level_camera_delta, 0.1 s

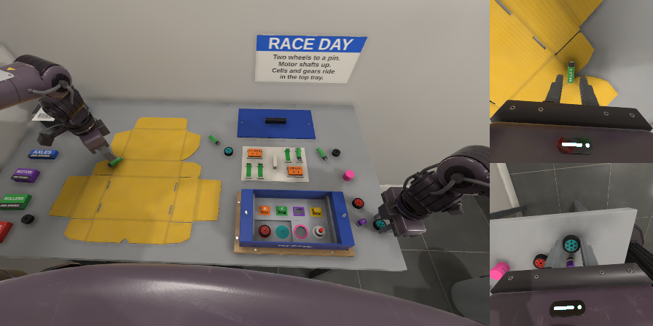R 379 616 196, 0 100 0, -3 0 -100, 30. L -435 580 411, 0 100 0, -65 0 76, 29. Base. Head 7 57. Camera 640, 0 84 54, 100 0 0

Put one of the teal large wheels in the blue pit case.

R494470499500500500471 L500500500500499500500 B500500500
